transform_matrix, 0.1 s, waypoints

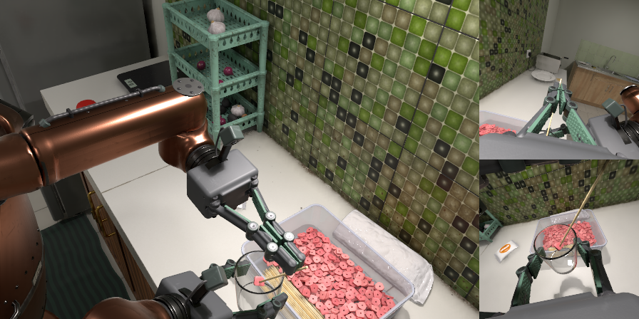R 653 59 164, 50 70 -51, 81 -58 0, 74. L 697 20 305, 74 -66 -13, -67 -75 0, 1. Camera 694 -318 762, -14 74 -65, 98 19 0
right matrix: 0.302 0.812 0.499 0.653 0.416 -0.584 0.697 0.059 0.857 -0.003 -0.515 0.164; gripper: 0.074
left matrix: 0.098 -0.667 0.739 0.697 -0.084 -0.745 -0.662 0.020 0.992 0.003 -0.129 0.305; gripper: 0.001

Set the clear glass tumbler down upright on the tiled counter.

right matrix: 0.302 0.812 0.499 0.653 0.416 -0.584 0.697 0.059 0.858 -0.003 -0.514 0.164; gripper: 0.060
left matrix: 0.056 -0.667 0.743 0.684 -0.052 -0.745 -0.665 0.031 0.997 -0.001 -0.077 0.268
